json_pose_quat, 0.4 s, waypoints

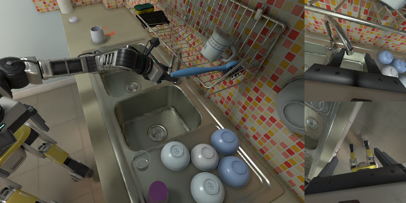R 341 12 1151, 0 0 -100, 0 -100 0, 110. L 577 461 1089, 58 58 -58, 71 -70 0, 61. Camera 688 -42 1524, -23 60 -76, 94 35 -1
{"right": {"position": [0.341, 0.012, 1.151], "rotation": [0.001, -1.000, 0.000, -0.001], "gripper": 0.110}, "left": {"position": [0.577, 0.461, 1.089], "rotation": [0.177, -0.820, -0.341, -0.425], "gripper": 0.061}}

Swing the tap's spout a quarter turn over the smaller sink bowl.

{"left": {"position": [0.566, 0.452, 1.090], "rotation": [0.176, -0.819, -0.340, -0.427], "gripper": 0.060}}
